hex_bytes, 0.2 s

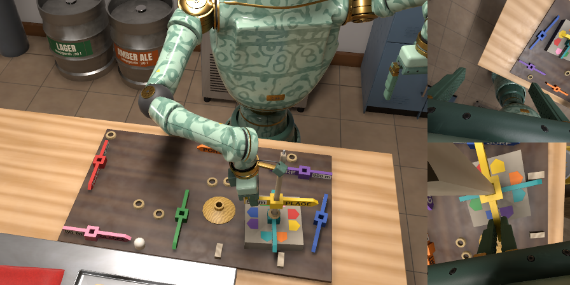R 95 979 702, 21 98 -1, -5 0 -100, 9. L 462 737 833, 0 100 0, -100 0 -9, 110. Base. Camera 1890, 0 74 68, 100 1 0

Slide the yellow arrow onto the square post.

7C07FB926800800800FFF800800800800800800000800800800
